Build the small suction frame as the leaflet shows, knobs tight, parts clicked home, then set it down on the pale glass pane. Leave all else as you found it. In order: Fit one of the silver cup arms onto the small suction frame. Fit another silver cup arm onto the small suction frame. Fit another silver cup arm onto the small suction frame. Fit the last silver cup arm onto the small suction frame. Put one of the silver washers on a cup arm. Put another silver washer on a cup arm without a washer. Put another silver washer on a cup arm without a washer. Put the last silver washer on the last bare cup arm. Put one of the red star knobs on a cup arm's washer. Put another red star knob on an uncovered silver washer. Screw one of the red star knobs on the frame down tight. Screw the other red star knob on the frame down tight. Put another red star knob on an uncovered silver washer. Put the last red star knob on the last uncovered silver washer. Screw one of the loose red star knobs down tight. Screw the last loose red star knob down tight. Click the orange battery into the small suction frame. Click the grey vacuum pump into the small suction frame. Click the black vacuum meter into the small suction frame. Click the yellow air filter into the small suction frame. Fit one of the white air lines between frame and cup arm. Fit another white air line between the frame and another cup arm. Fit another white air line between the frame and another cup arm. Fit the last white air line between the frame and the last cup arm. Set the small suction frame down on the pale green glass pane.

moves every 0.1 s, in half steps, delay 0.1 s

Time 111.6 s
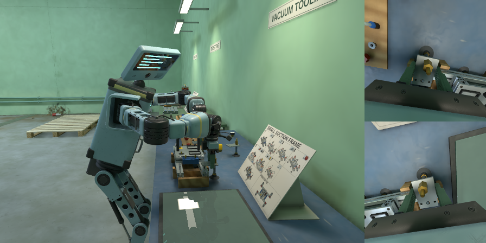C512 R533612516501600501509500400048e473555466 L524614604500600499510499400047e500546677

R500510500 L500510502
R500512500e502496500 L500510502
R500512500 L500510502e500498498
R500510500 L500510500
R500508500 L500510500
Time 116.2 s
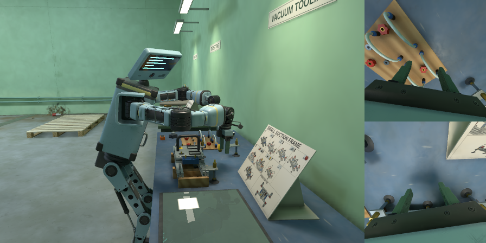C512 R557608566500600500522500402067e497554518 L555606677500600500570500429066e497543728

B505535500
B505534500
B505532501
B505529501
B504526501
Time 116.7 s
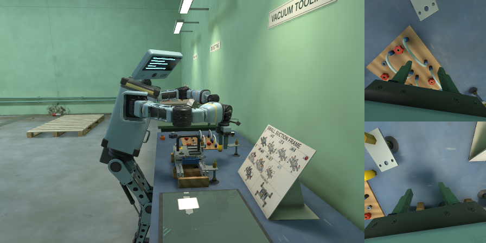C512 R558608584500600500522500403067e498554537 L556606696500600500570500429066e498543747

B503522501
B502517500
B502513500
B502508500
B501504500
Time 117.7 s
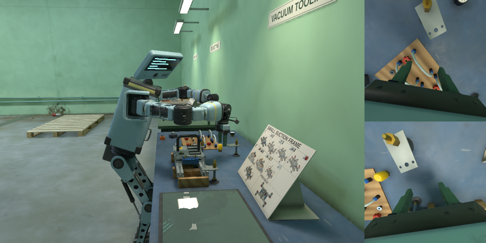C512 R559608593500600500522500403067e499554546 L556606705500600500570500429066e498543756

R522488514500496500500 L513496517500488500500
R547476532500492500500 L528492534500474500500
R571470553500486500500 L540490553500456500500
R584474561500484500500 L549490563500440502500
R575484554498486500500 L552492565500432500500
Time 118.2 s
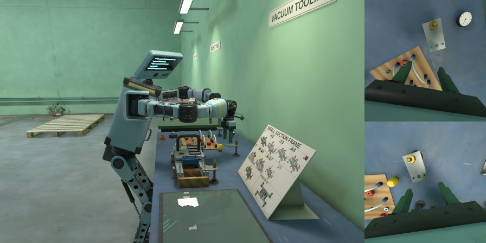C512 R573603603499600501531501405067e508553562 L564604715500600500589500454066e498543755

R555492540498490498500 L549494561500436500500
R529498520 L541498551500452500500
R509500506500498498500 L529498538500470500500
L515500519500486498500
L505500507500496498500
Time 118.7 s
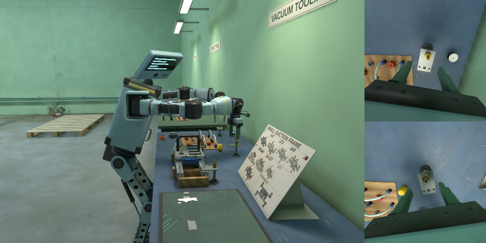C512 R580602609500600500536500407067e513552572 L573604727500600500600500492066e500544751

hold
hold
R501518494500502500500 L502518498
R502536490 L502538498
R502554492500502502500e498520500 L502558498
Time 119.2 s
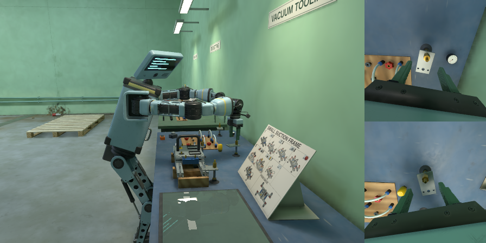C512 R580606608500600500535500406067e513554571 L573608727500600500600500492066e500546751

R501558496500502500500e500520502 L502562500
R498552500 L500554500
R500534500 L500536500
R500518500 L500520498
hold
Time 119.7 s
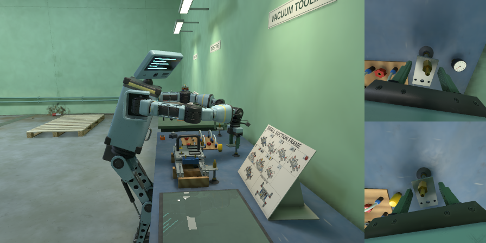C512 R580617607500600500534500406067e512558572 L574620727500600500600500491066e501553750

hold
R500500500500500500460 L500500502500498500460
R500500500500500500460 L500500502500498500460
R500500500500500500460 L500500500500500500460
R500500500500500500460 L500500500500500500460
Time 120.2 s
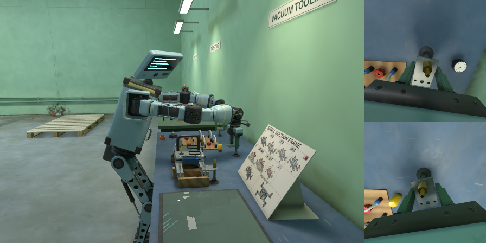C512 R580617607500600500534500406048e512558572 L574620727500600500600500492048e501553750

R500500500500500500490 L500500500500500500490
R500500500500500500490 L500500500500500500490
R500500500500500500490 L500500500500500500490
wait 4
R500476498500506500500 L493474496500508500500
R503448496500514500500 L484446491500520500500
R507422495500536500500 L469424484500544500500
R508416491500560500500 L456424477502568500500
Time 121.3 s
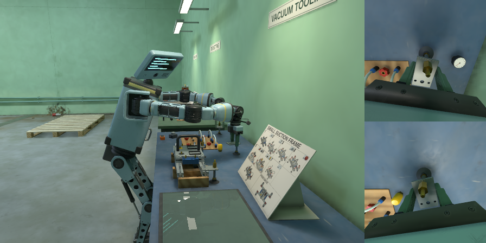C512 R581610607500600500526500403048e513554572 L571612726500600500598500481047e499547755

R510418490498576500500 L454430477502582500500
R510428490498582500500e504460511 L458442477500586500500
R510442492500582500500e504466511 L462454478500588500500
R509452494500582500500e504474513 L461462480500588500500
R508464491498582500500e504482513 L461472480502588500500
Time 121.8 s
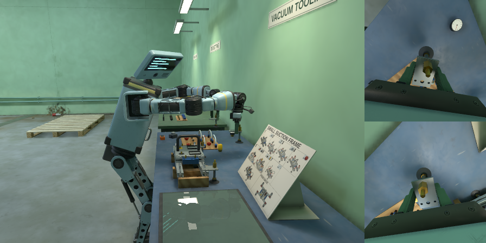C512 R583590604500600500455500411048e513545574 L560596719501600500556500417047e495539762

R508472491498582500500e502484511 L463478480500588500500
R508480491500582500500 L463484480500588500500
R510486492500582500500 L461490480502586500500e491492513
R510488492498580500500 L460492478502586500500e492492511
R508494489498576500500 L458496477500582500500e491496513
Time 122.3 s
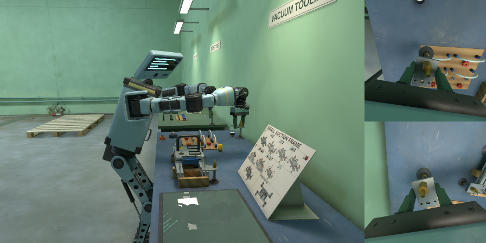C512 R586584602500600500405500468048e514542578 L550591714500600501477501403047e492537766

R508498491500562500500 L459500480500566500500
R507500493500546500500 L467500481500548500500
R505500497500524500500 L482498488500526500500
L495498497
R500500500
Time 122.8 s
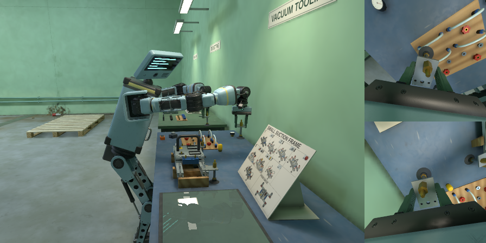C512 R588584600500600500401500510048e514542580 L542591709501600500436501423047e491537768

R500500500500500500500
B499499499
B496498492
B490495480
R496498497 L496498497 B483492465
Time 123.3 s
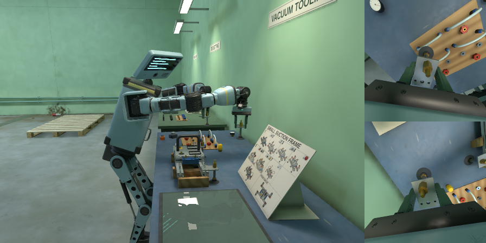C512 R585584595499600500401499513048e510542576 L542591705500600500434500425047e492537765

B476489452
B470486441
B466484434
B463484429
B462484427
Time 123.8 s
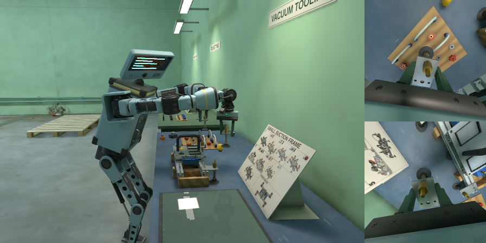C512 R549584550500600501406500535048e473542549 L532591667500600500419500441047e498537737

B464484428
B467485434
B470487441
B475489451
B482492464
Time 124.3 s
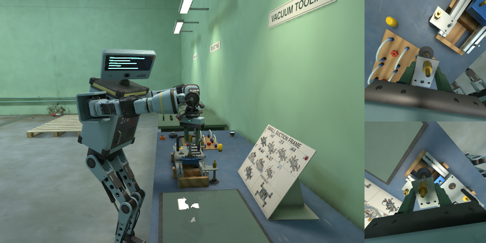C512 R502584513500600501417500556048e428542530 L513591631501600500407501462047e496537707

B489495478
hold
hold
hold
hold
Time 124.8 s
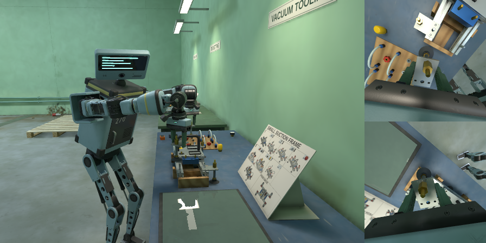C512 R494584509500600500419500559048e421542528 L510591626500600500406500466047e496537703

hold
hold
hold
hold
R493514503500520500500 L484498487500518500500
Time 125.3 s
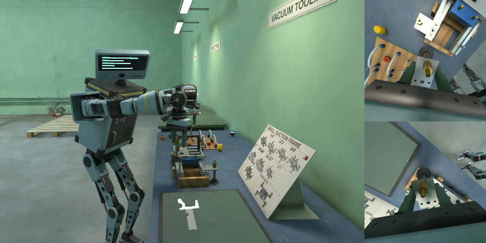C512 R494584509500600500419500559048e420542528 L509591626500600500406500466047e496537702

R487528506500542500500 L465496473500540500500
R480538506500562500500 L454494462500560500500
R480544508500576500500 L453494460500574500500
R480560508500578502500 L454496462500582500500
R482572509500572502500e477534481 L456496465500582500500
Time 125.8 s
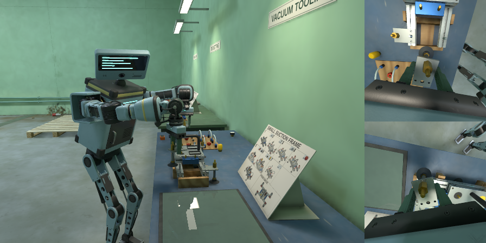C512 R489595511500600500465500594048e414549521 L498590617500600500403500523047e495538694

R486570507500552500500e480530486 L458496465500582500500
R489556504500530500500e485526491 L458496467500584500500
R494530501 L460496468500584500500
R498510502 L458498465500582500500
L456510463498578500500e492502460
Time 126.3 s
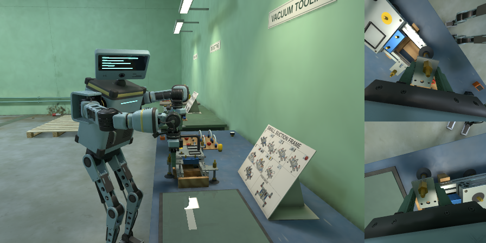C512 R487607512499600500491500600048e411555519 L487589607500600500448500585047e494538684

R500498500500500500500 L456532465500570500500
L463562470500552500500
L474586477500534500500
L484578487500518500500
L491556494498508500500
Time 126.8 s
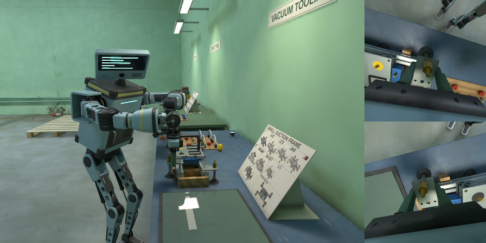C512 R487608512499600500491500600048e411555519 L478605600499600501489499599047e493547676

L496530499
L500510500500500500500
R500500500
hold
hold
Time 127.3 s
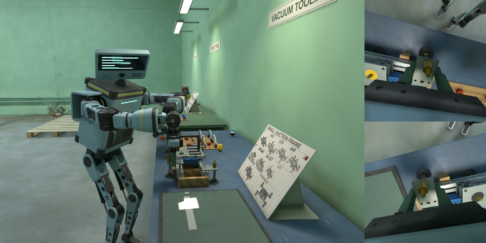C512 R487607512499600500491500600048e411555519 L478609600500600500490500599047e493549676

hold
R500500500500500498500 L500500500
R500502498501502496500 L500502498505502497500
R501504496 L500506498
R499504496 L500506498502500498500
R498506500 L500508500
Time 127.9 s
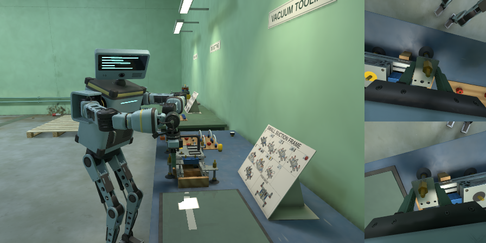C512 R487608511501600501492499600048e410555519 L478611600501600503490497600047e492549674

R500508502 L500510500
R500512500 L500510500
R500512500 L500510500
R500514500 L500510500
R502514500 L500512500
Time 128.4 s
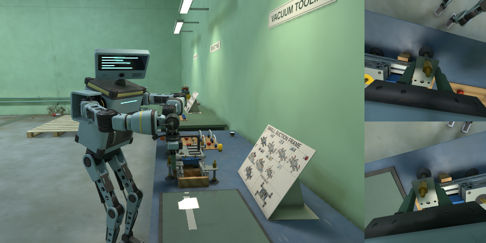C512 R487611511501600501492500600048e410557519 L478614600501600503490497599047e492551674

R500508500 L500510500
R500510500 L500510500
R500512500 L500510500
R500512500 L500512500
R500510500 L500512500
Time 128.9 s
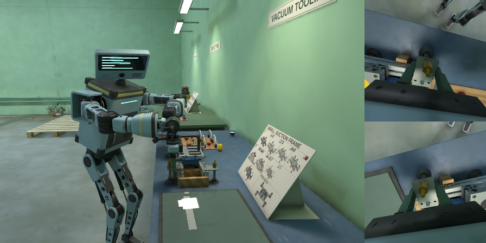C512 R487614511501600501492500600048e410558519 L478617600501600503490497599047e492552674

R500510500 L500510500
R500510500 L500510500
R500510500 L500510500
R502508500 L500508500
L500504500
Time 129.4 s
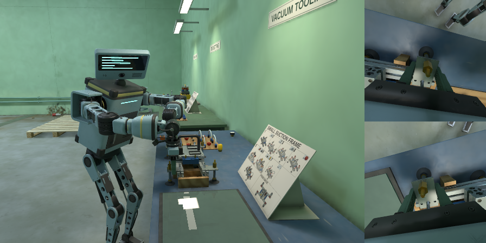C512 R487617511501600500492500600048e410560519 L478619600501600503490498600047e492554673

hold
hold
R500500500
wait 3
R502500500500500500519 L502502500500500500519
hold
hold
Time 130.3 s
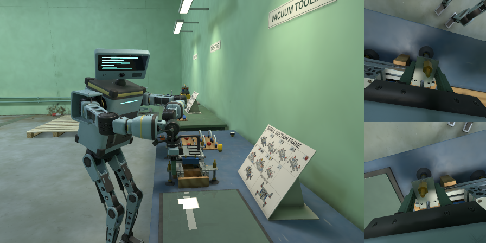C512 R487617511501600500492500600061e410560519 L478620600501600503490497600061e492554673

L500500500
R500496500 L498494500
R500476500 L500474500
R497452504 L506452501500498500470
R494426509500498498500 L528438503500494500500
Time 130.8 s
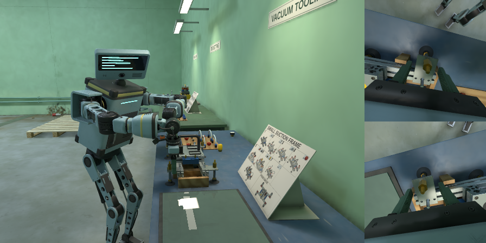C512 R487612511501600500492500600067e410557519 L479614600501600503490498599066e492551674

R484416517500494500470 L552442506498488502500
R466436540500486502500 L578466507498480502500
R449468563500476502500e455488471 L588494509498476502500
R438490575500468502500e451496470 L574510507498482502500
R435498579502464502500e458502477 L550512504498490500500
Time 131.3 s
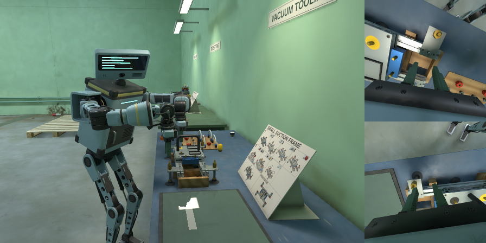C512 R477598524501600499475501597037e401552512 L497607602499600501474499597036e494548678

R433504581502464502500e463506482 L526508503
R438502575502468502500e468504486 L508502502498498498500
R449504559502478502500
R465502542502488500500 L500500500500500500500
R484502521502494500500
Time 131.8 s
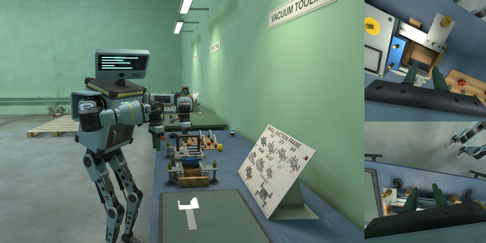C512 R462598541501600500452501588037e393553509 L501609602500600500472500596036e494549679

hold
R500502502
hold
B500500501
B499503508
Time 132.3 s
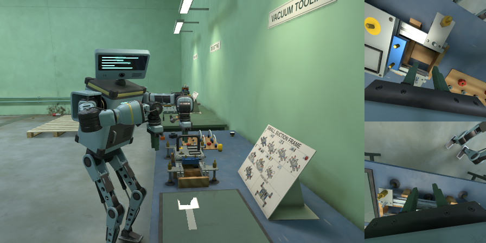C512 R462599542500600500451500587037e393554509 L501608602500600500472500596036e494549679

B498508521
B496513536
B494517549
B493521560
B492524567
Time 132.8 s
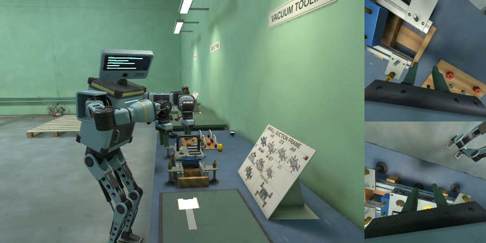C512 R477599564500600501439500579037e414554521 L507609629500600500458500591036e488549704

B491525571
B491526573
B491525572
B492523567
B493521559
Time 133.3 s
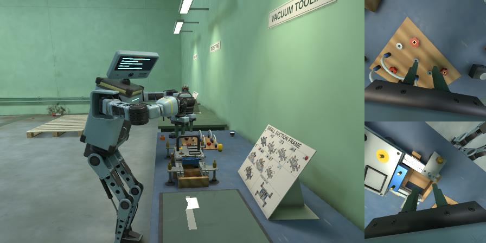C512 R496599609500600500420500560037e447554550 L507609679500600500435500576036e470549746

B494517549
B495513538
B497508524
B499503510
hold
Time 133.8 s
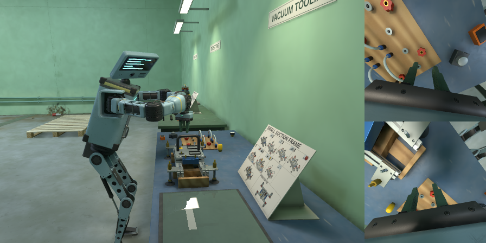C512 R500599630500600500413500550037e459554566 L503608702500600500426500568036e457549764

R503502496500500500500
hold
L500500502
hold
hold
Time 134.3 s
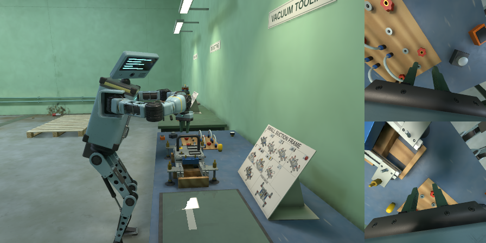C512 R501599630500600500413500550037e459554566 L503609701500600500426500568036e457549763

hold
R514518513500498500500 L513520507500492500500
R531538527500496500500 L527542516500482500500
R547560540500494500500 L540562524500468502500
R558570548500492500500 L548568528500460500500
